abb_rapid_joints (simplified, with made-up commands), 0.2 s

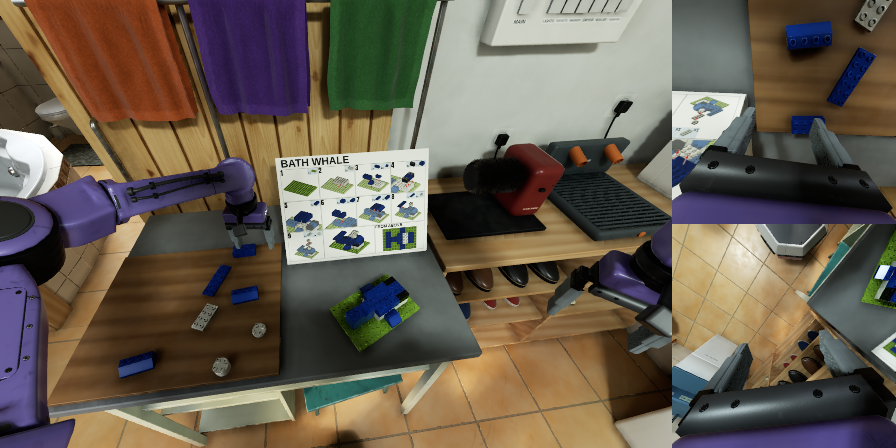R joints 151 95 53 128 43 145 -171, 350 -376 237, 0 0 -100, 50 86 0, 94. L joints 111 37 53 77 -42 -85 59, 592 258 97, -1 0 -100, -6 100 0, 76. Torso joints 755. Base. Camera 132 6 635, 71 5 -70, 7 -100 0
T_ROB_R: MoveAbsJ [151.0,95.2,52.5,127.9,43.5,145.0,-171.1], v10, fine, tool0;
T_ROB_R: g_MoveTo 94.0;
T_ROB_L: MoveAbsJ [110.8,36.9,53.1,77.2,-42.2,-85.3,59.1], v10, fine, tool0;
T_ROB_L: g_MoveTo 76.4;
Set_torso [755.1];
Set_base [0.0,0.0,0.0];

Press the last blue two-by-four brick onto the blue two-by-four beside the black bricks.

T_ROB_L: MoveAbsJ [107.4,36.1,51.8,66.5,-40.5,-85.0,59.1], v300, fine, tool0;
